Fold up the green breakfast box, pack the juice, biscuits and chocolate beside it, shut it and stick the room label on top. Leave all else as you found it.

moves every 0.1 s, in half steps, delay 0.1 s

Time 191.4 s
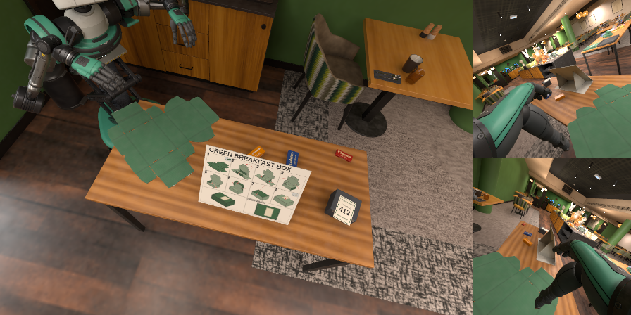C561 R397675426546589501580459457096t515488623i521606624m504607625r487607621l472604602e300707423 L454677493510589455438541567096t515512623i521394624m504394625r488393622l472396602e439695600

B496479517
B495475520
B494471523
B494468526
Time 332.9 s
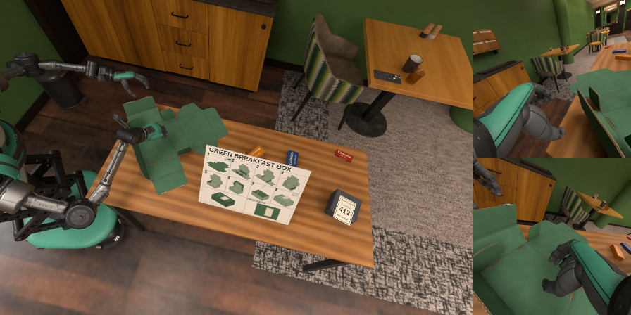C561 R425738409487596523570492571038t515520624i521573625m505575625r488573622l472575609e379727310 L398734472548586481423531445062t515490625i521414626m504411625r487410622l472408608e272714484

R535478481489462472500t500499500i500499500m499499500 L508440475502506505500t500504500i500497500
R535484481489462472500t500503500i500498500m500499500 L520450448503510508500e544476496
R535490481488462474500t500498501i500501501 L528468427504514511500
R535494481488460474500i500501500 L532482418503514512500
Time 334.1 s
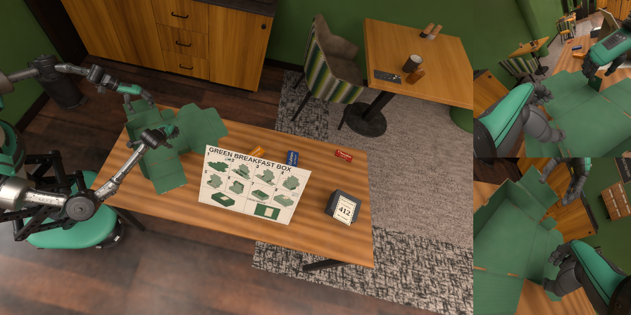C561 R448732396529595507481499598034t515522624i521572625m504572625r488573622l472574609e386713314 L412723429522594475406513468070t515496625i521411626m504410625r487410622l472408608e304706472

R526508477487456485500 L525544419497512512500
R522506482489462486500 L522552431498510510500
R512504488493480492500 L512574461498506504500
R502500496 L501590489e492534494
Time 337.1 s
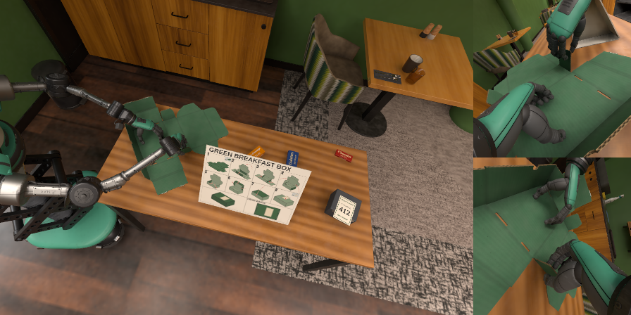C561 R458746393538592509450512586016t515531624i521563625m504562625r488561622l472562609e387711325 L418759411512595471403506478070t515496624i521411626m504410625r487411622l472408608e311720458

R499502506t500504500i500495500m500495500r500494500l500495500
R501502507t500504500i500495500m500495500r500494500l500495500
R502502505t500504500i500495500m500495500l500495500 Lt499501500r499495500
Rt500505500i500495500m500495500l500497500
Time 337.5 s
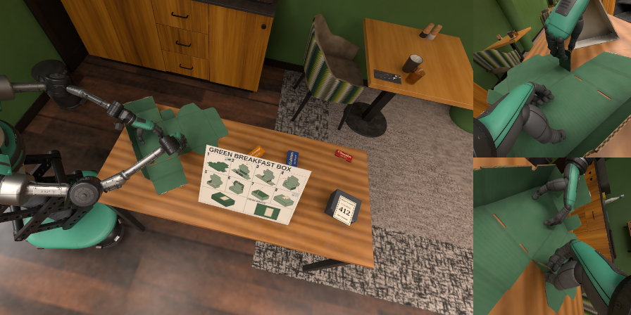C561 R457746395538592509450512586006t515536624i521557625m504556625r487554622l472556609e387711325 L418759410512595471403506478070t515495624i521411626m504410625r487411622l472408608e311720458

Rt500503500m500495500
Rt501511496i500494498m500499499r500498500l500499500
Rt503523490i499489495m501497497
Rt504531484i499484492m501494496
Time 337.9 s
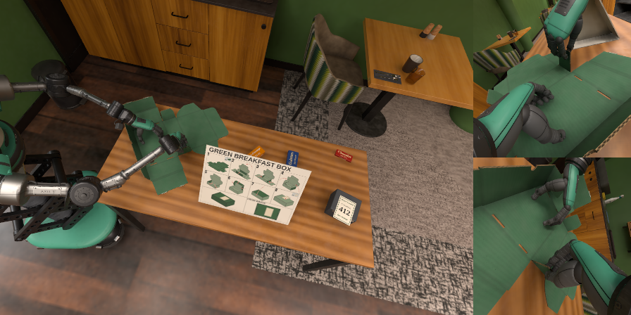C561 R457746395538592509450512586000t515538625i521554626m504552625r488551622l472553609e387711325 L417759410512595471403506478070t515495624i521411626m504410625r487411622l472408608e311720458

R502504501t503528485i499483491m501493496 Lt499501501
R503506499t503528486i498481491m500491496r501495497l500498500 Lr499495500
Rr501494497
Rm500492497r501495498 Lt499501500r500497500
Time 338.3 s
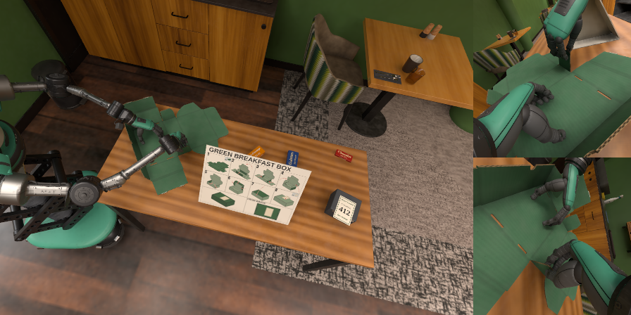C561 R457746395538592510450512586000t517541623i524555625m504552624r488550622l472552609e387711325 L418759411512595471403506478070t515495625i521411626m504410625r487409622l472408608e311720458

Ri500482492r501497499 Lt500499500i500501500m500501500r500500501
Lt500492500i500505500m500503500r500501500
Lt500485499i500508500m500505499r500502500
R496504498503500495500
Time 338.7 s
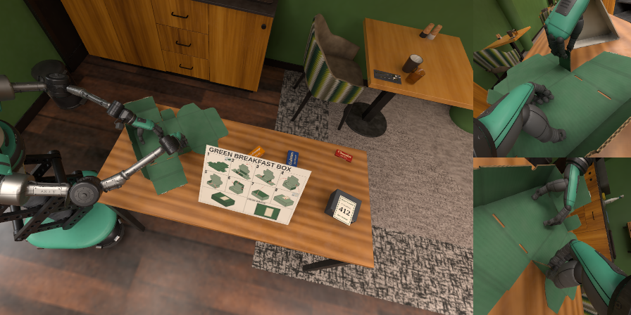C561 R457746395538592510450512586000t515541624i519554625m504552625r488549621l472550609e387711325 L418759411512595471403505478069t515495625i521412626m504411625r488408622l472408608e311720458

R483502494508500484500 Lt500489500i500502500m500501500
R470502488511500477500e481542414 Lt499495500i500498500m500498500
R466504484511500477500 Lt499498500i500496500
R463506485511500481500 Lt499501500i500496500m500498500
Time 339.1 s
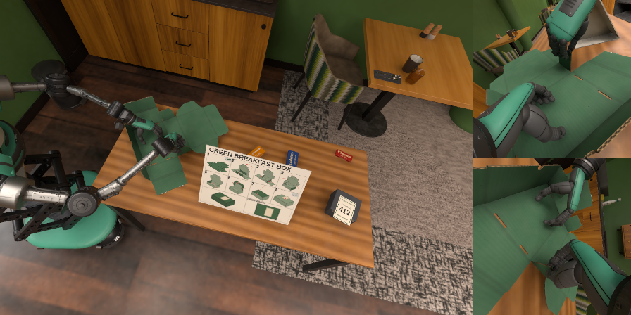C561 R454745394548587514451513586000t515541624i519554625m504552625r488549621l472550609e385716315 L417759411512595471402505478060t517490624i521417626m504414625r488409621l472408608e311720458

R463510485510500485500 Lt499501500i500497500
R465514485505500489500 Lt499501500i500498500m500498500
R467518486503500495500 Li500498500
R467524486 Lt498500501
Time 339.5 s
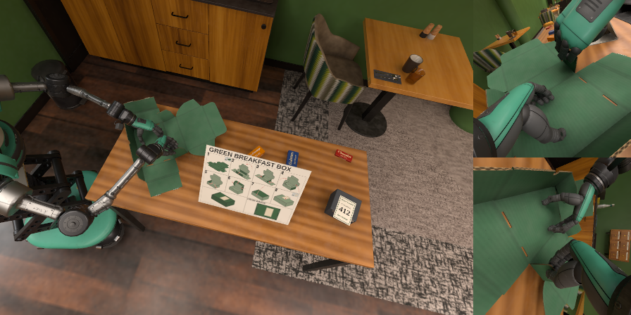C561 R448745390559578520453514587000t514541623i519554625m504552625r488549622l472550609e380721300 L418759410512595471402506479066t517494624i521413626m504412625r489412621l472408608e311720458

R469534485
R471542486498498504500
R475550488498498504500t506529486i501483493m501493496 Lt498499500
R479558488499500502500 Lt498497500i500501500
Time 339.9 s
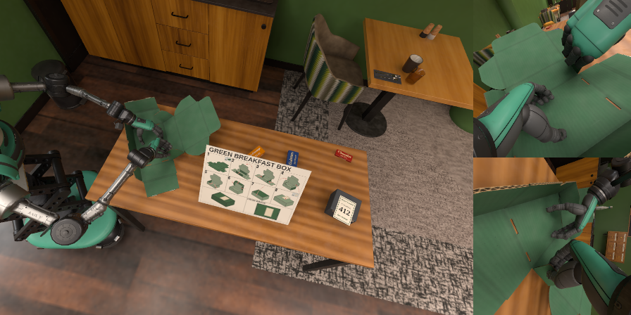C561 R442746388561576521454513588000t512541623i519554625m504552625r488549622l472550609e376722293 L417759410512595470402505479069t517495625i521412626m504411625r489411621l472408608e311720458

R485562489497500501500 Lt498496500m500501501
R493558492497500501500 Lt498497500
Lt498499500
Li500499500
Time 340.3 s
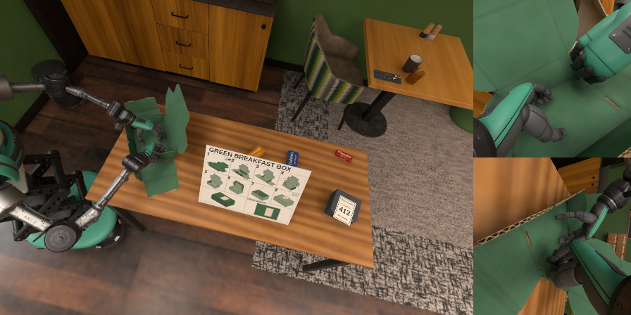C561 R436753386563575522454513588000t516541624i526554626m504551624r488548621l472550609e373724288 L417759410512595471402505479067t517493625i521413626m504412625r488410621l472408608e311720458

Lt498500500m500499500
hold
R508520497 Lt498501500
R503516495
R496514494498508504500
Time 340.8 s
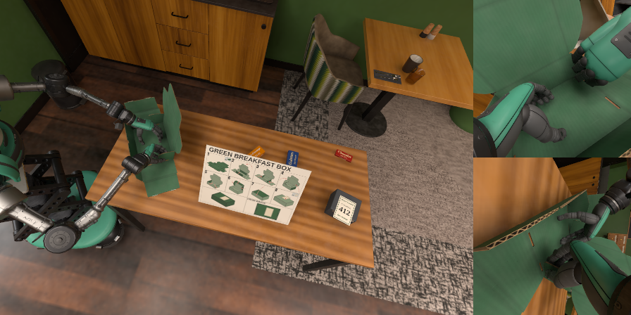C561 R436754385563575522454513588000t516540624i526554626m504551624r488548621l472550609e372724288 L417759410512595471402506479068t517494625i521412626m504411626r488410621l472408608e311720458

R490514493498518504500
R489514495498518504500t504530485i494485493r500497498
R493512497498510504500
hold
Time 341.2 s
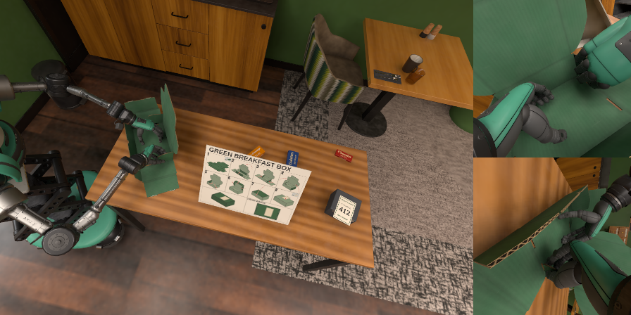C561 R435755384564575516462513592000t514540624i524553625m504551624r488550622l472550609e371724285 L418759410512595471402506479070t517497624i521412626m504411625r489412621l472408608e311720458

hold
hold
R495512496 Lt499487500i500509500m500508500r499507501l500509501
R494518495 L498518504t499475498i500515499m500511499
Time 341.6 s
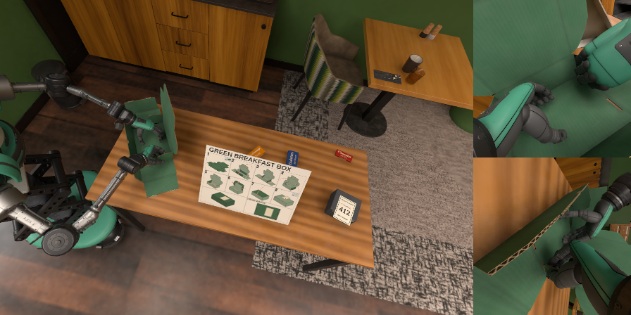C561 R434755384564575515463513592000t513540624i521553625m504552624r487551621l472550609e371724285 L418759410512595471402506479070t517497624i521412626m504411626r489412621l472409608e311720458

Rt508530485 L496490503t500463494i500519498m500513498
L495454502t501466492i499516497m500511498e503478512
R499510497 L494422499t499512502i500494501m500498501e506466516
L488414501i500488502e504464515
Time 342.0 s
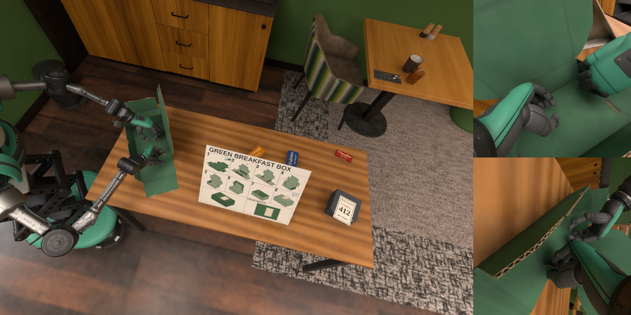C561 R434756384564575515463513592000t513540624i520553625m504552624r487550621l472550609e371724284 L417753411512595471403505478016t517461619i521433623m504426624r488419622l472417609e311718460

L481424507t498523504e498470519
L486456507
hold
hold
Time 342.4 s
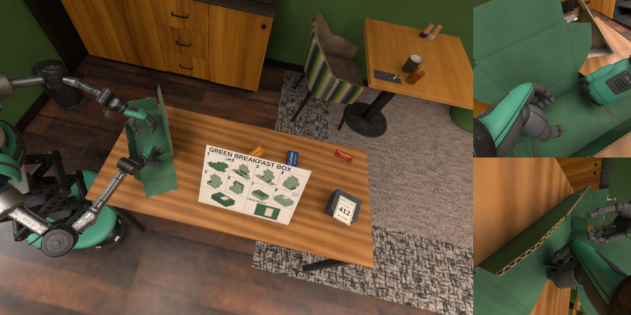C561 R434757383564575515463513592000t513540624i520553625m504552624r487550621l472550609e371724284 L414740411512595471403505478051t515486624i521420626m504420625r488419622l472417609e311712463

Rr501497499
R500500500500500500500 L500500500
L500500500
hold
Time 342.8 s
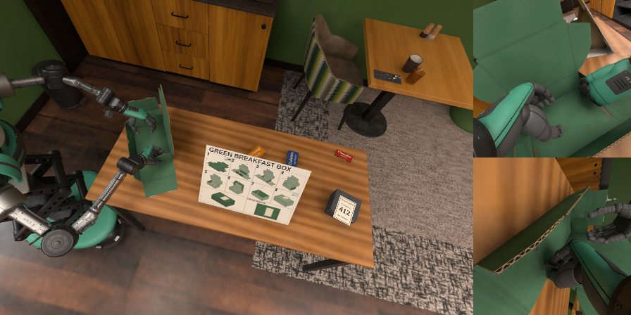C561 R434756384565574515463513592000t513540624i520554625m504552624r488550621l472550609e371724284 L414740411512595471403505478052t515486624i521420626m504420625r488419622l472417609e311712463

R501506498
hold
R500508500 L496492503
R497514501498502504500 L488474507
R497518501497502505500 L474454517503500499500
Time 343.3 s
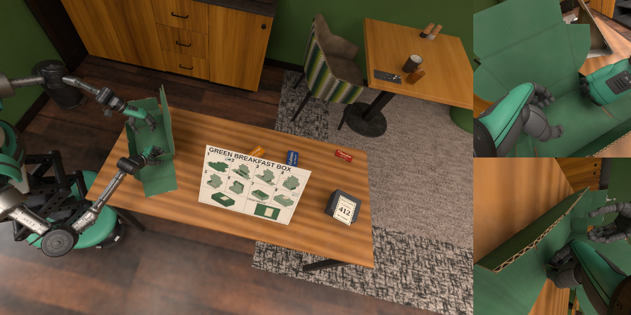C561 R434756384565575515463513592000t513540624i520554625m504552624r488550621l472550609e371724284 L413739412512595471403505478052t515486624i521420626m504420625r488419622l472417609e311712464

L457440530504502497500
L446438543509506495500
L446450554518510491500
L452464559524512487500e445480547
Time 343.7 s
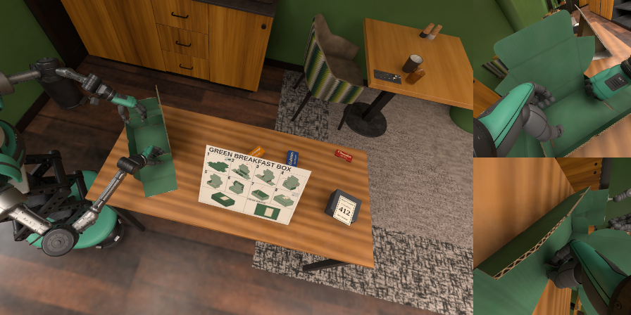C561 R433757384564576515463513592000t514540624i520554625m504552624r488550621l472550609e371724285 L403726419514596476402510481052t515486624i521420626m504420625r488419622l472417609e305708471

L461476559527512486500e443482541
L467484555527512486500e444488533
L468484553525512485500e443490531
L465486554525512485500
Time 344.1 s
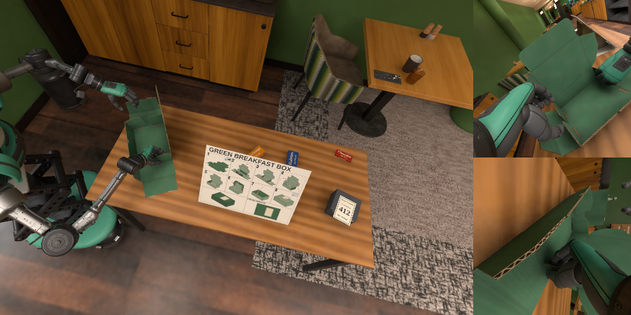C561 R433757384564576515463513592000t514540624i520554625m504552624r488550621l472550609e371724285 L395721433524597493403524493052t515486624i521420626m504420625r488419622l472417609e293705479

L467486555527512486500
Rt508530485i500486494r500498499 L473494562522514491500
L483510578512520499500
L489522592504522506500
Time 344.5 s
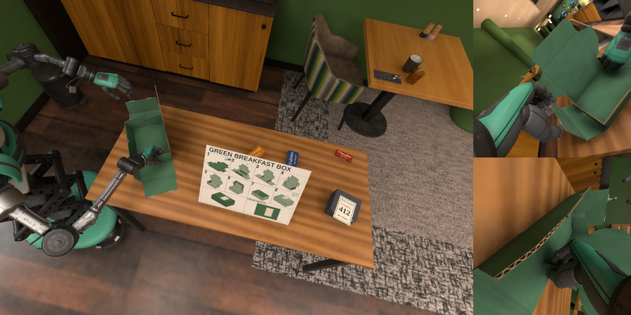C561 R433757384564575515463513592000t514540624i522554625m504552624r488550621l472550609e371725285 L388719446533594506406532508052t515486624i521420626m504420625r488419622l472417609e279703485

Ri498488495m500492496 L491528598500522509500
L495536590500520509500
L501548576501518507500
Ri498489495m501494497 L509560555503512504500
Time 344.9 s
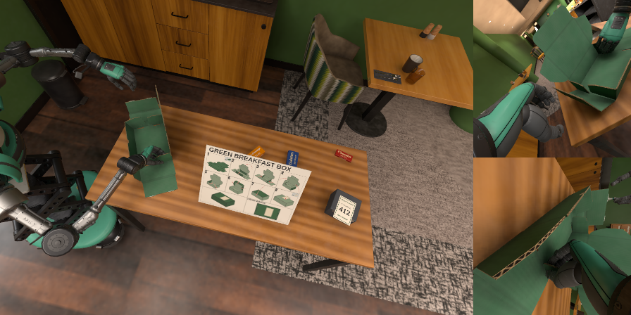C561 R433757384564575515463513592000t515540624i523554626m503552624r488550621l472550609e371724285 L387726466528596502406527523052t515486624i521420626m504420625r488419622l472417609e270703487

L515570534502506501500e504516495
L516574518e507518494
L516574512e510520494
L514560507
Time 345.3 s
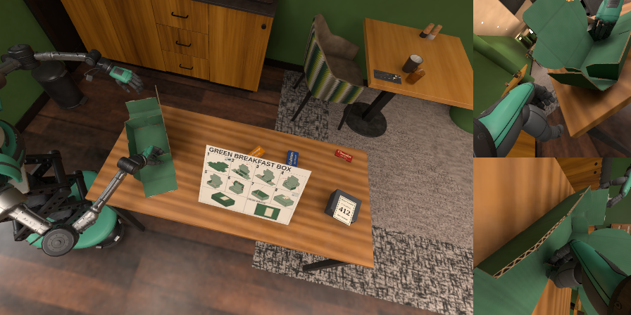C561 R433757384564576515463513592000t515541624i523554625m503552624r488550621l472550609e371724285 L389741473527596501407525527052t515486624i521420626m504420625r488419622l472417609e270706486

L509530504
hold
hold
hold
hold
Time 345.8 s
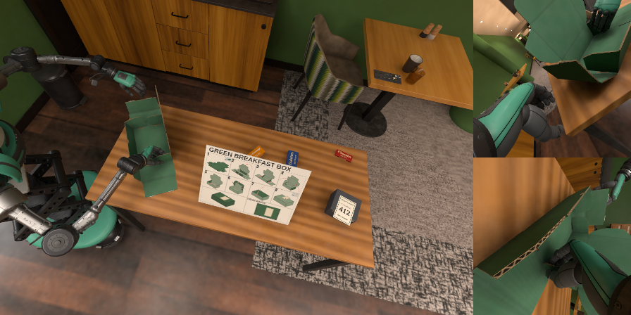C561 R433757384564576514463513592000t515541624i523554625m503552624r488550621l472550609e371724285 L391747474527596501407526527052t515486624i521420626m504420625r488419622l472417609e272709485

hold
L501498498
hold
hold
L500500500
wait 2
R502510505 L501500503 B499500498
R503510512499498502500 L498500508499498502500 B498501496
